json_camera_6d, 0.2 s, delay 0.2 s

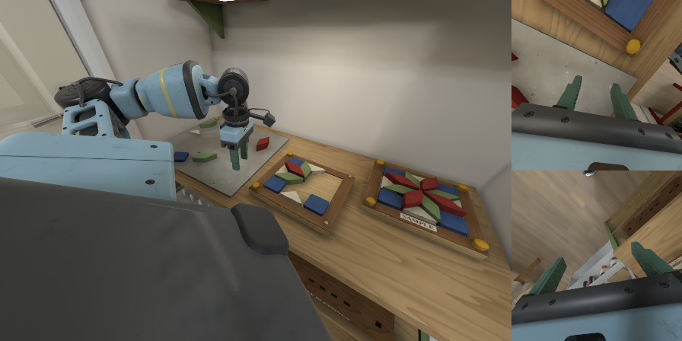R 293 179 2, 0 78 63, -37 -58 72, 110. L -47 -30 532, 1 78 63, -35 59 -73, 49. Base. Head 68 39. Camera 1202, 0 -78 -63
{"right": {"position": [0.293, 0.179, 0.002], "rotation": [-0.929, 0.232, -0.289, -0.371, -0.583, 0.723], "gripper": 0.110}, "left": {"position": [-0.047, -0.030, 0.532], "rotation": [0.937, 0.210, -0.279, -0.349, 0.590, -0.728], "gripper": 0.049}, "base": [0.000, 0.000, 0.000], "head": [1.190, 0.678]}

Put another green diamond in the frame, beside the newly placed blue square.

{"right": {"position": [0.293, 0.179, 0.002], "rotation": [-0.929, 0.233, -0.289, -0.371, -0.583, 0.723], "gripper": 0.110}, "left": {"position": [-0.131, -0.066, 0.576], "rotation": [0.974, 0.138, -0.178, -0.225, 0.615, -0.756], "gripper": 0.049}, "base": [0.000, 0.000, 0.000], "head": [1.188, 0.677]}
